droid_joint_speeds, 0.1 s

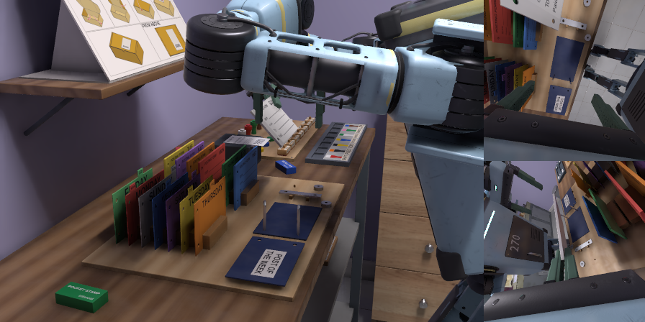R joints 92 56 -74 85 143 -93 -39, 436 -239 1059, -45 76 -47, 73 1 -68, 4. L joints 116 17 -81 117 102 -97 11, 336 20 1090, 0 0 -100, -100 -1 0, 110. Torso joints 468. Base. Camera 73 1080 1357, 31 -90 -31, -95 -32 0

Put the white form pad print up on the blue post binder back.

[-0.13, -0.13, -0.07, 0.06, 0.32, -0.02, 0.51, 1.00, 0.00, 0.01, 0.00, 0.00, 0.00, 0.00, -0.01, 0.00, 0.000, 0.000, 0.000, 0.00]
